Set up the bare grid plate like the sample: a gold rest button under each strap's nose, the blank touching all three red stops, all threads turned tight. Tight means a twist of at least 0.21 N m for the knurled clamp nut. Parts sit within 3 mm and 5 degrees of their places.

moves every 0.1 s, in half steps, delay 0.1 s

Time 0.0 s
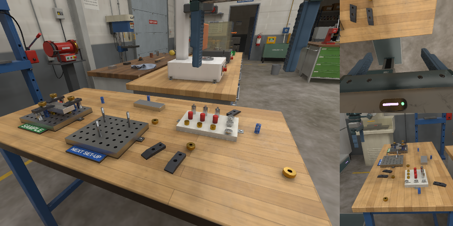C525 R524511312500600500592500461110e464422255

hold
B500500504
B500500514
B500500528
R498500501 B500500544
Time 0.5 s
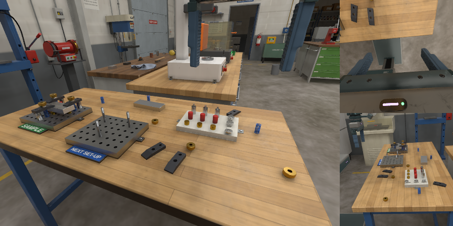C525 R522511314499600500593501464110e463422256

B500500557
R498500501 B500500567
R498500501 B500500574
B500500580
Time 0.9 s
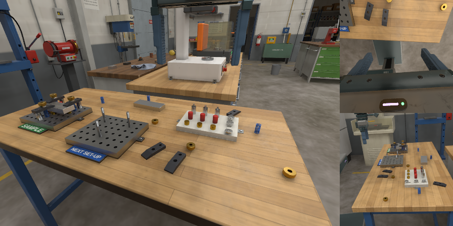C525 R506511326499600500598500480110e458422258

B500500583
B500500583
B500500579
B500500573
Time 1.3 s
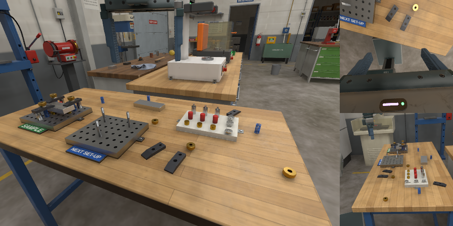C525 R482511337500600500600500503110e452422260

B500500564
B500500553
B500500540
B500500526
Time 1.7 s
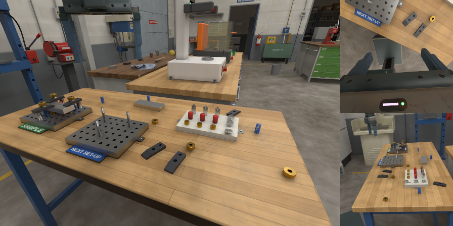C525 R465511341500600500598500518110e447422261

R503500501
B508500494
B521500477
R501500504 B538499460
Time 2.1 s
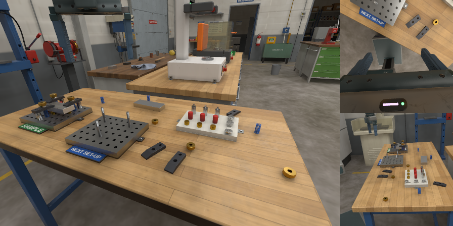C525 R465510344500600500598500518110e446422264

R502502506 B550498447
B560497438
B564496435
B564496436
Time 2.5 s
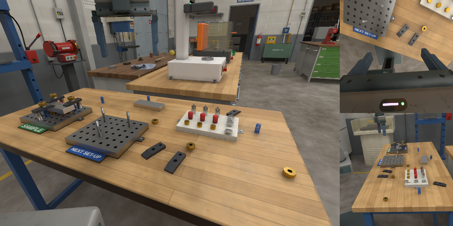C525 R480511362500600500600500502110e449422286

B558497441
R501500497 B549497452
B536498464
B521499480
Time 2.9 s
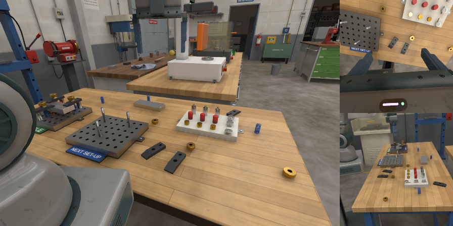C525 R497511376499600500599500488110e454422305

R499498496
R497498497
R497498499
hold
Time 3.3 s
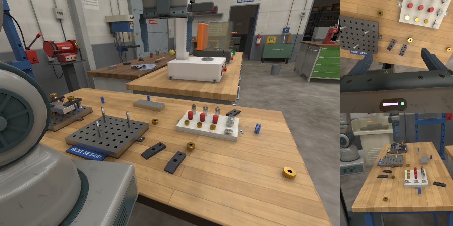C525 R497511377500600500599500487110e455422306

hold
hold
R509508507 B500500500
R521522516500500500474
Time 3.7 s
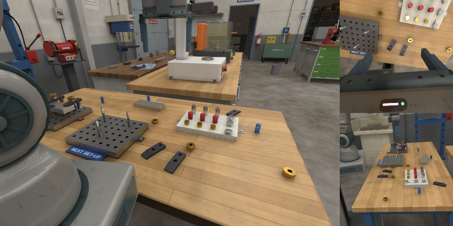C525 R498511377500600500599500487110e455422307

R536546527
R544566532502500499460
R547586534499500498475
R544598532499500498465
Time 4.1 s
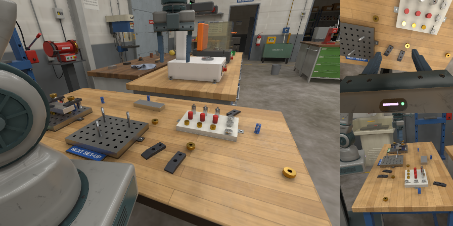C525 R505523383500600500599500487059e462425318

R538604528
R532608522
R525610516502500499500
R518612514
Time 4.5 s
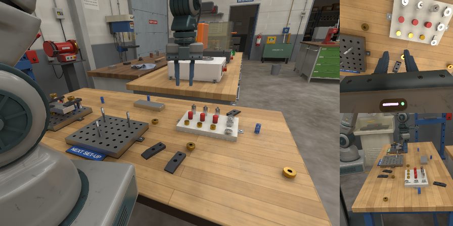C525 R512545388500600499599500487033e471432332

R513612512
R509610507
R505594502
R503572501
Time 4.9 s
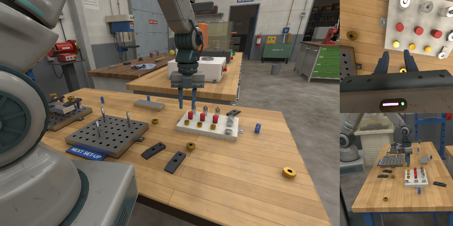C525 R514566390500600500599500487033e479442343

R500540500
R500516500
hold
hold
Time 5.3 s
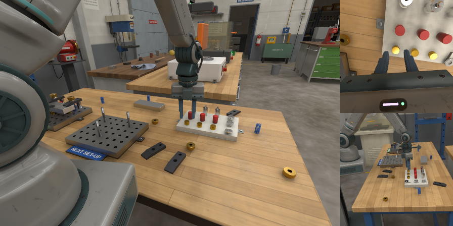C525 R514571390500600500599500487033e481444345

R499514503
R499528503
R499536503
R499532503
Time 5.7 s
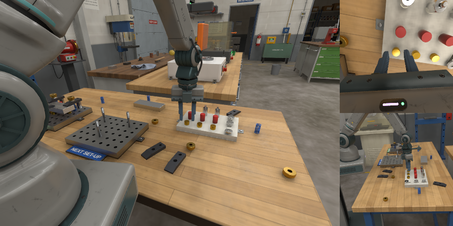C525 R514576390500600500599500487033e482447347

R500520500
hold
hold
R500498500500500500467
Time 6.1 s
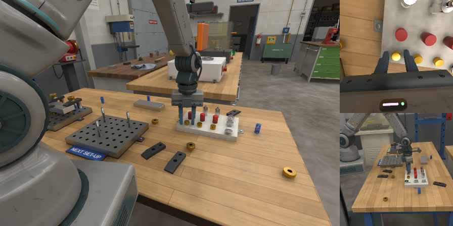C525 R514578390500600500599500487033e483448349

hold
hold
hold
R500498500
R500484500
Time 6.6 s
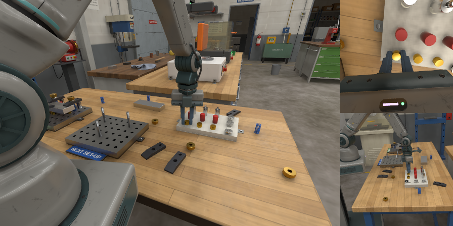C525 R514578390500600500599500487019e483448349

R497466499
R496444500
R487432499
R461426500
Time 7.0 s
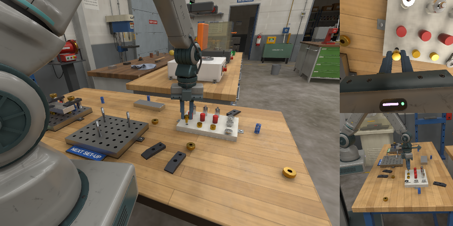C525 R513569390500600500599500487019e479443344

R434428499
R411438502
R400452501
R393464500
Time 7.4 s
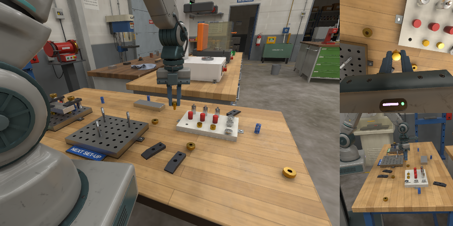C525 R497556390501600500599499487019e467434337

R391470500
R389474501
R389480501
R389484501
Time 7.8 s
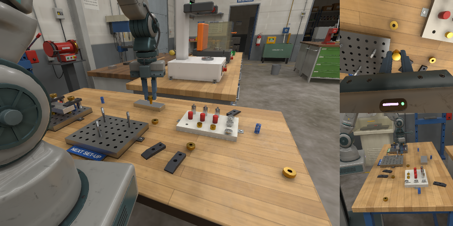C525 R475551390501600500599499487019e457429331

R389486499
R387490500501500502500
R387494500
R387498502
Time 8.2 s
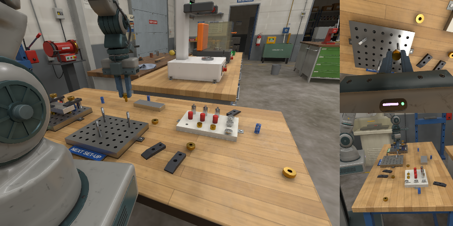C525 R453549390500600500599500487019e449427328

R389504501
R393518500
R406536499
R441566501
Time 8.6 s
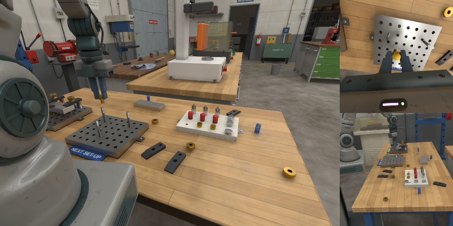C525 R432552390500600500599500487019e441429331

R477590500
R498590501
R502570499
R500536500
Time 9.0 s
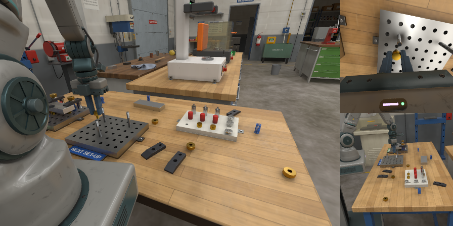C525 R429569390500600500599500487019e438436343

hold
R503500501
hold
hold
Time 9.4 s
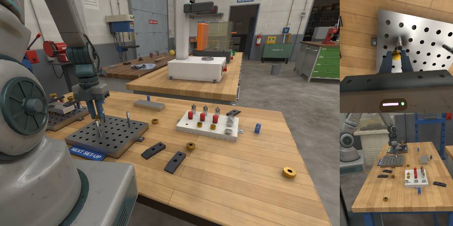C525 R429570390500600500599500487019e438436344

hold
R499506498
R499514498
R501518497
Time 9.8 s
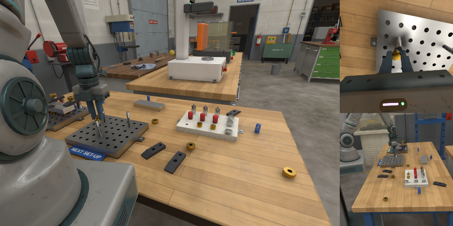C525 R429572390500600500599500487019e438437345

R502516499
R500514500
R500512500
hold
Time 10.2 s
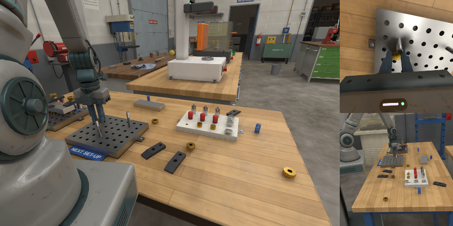C525 R429575390500600500599500487019e438439348

hold
hold
R500506500
R500512500
R500514500
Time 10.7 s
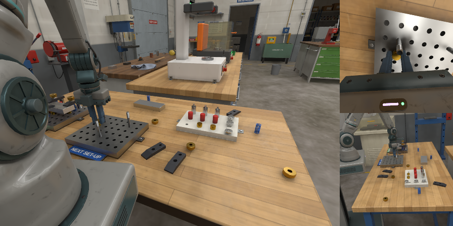C525 R429576390500600500599500487019e437439349

R500510500500500500511
R500506500
hold
hold
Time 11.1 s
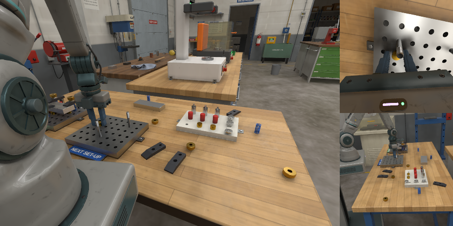C525 R429577390500600500599500487030e437440350

R500496500
R500478500
R500454500
R501420497
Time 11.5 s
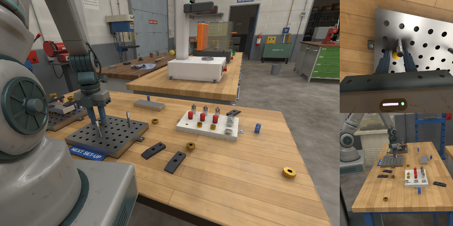C525 R429573390500600500599500487030e438438347

R509398496
R550410496
R597442496
R631474496498502501500
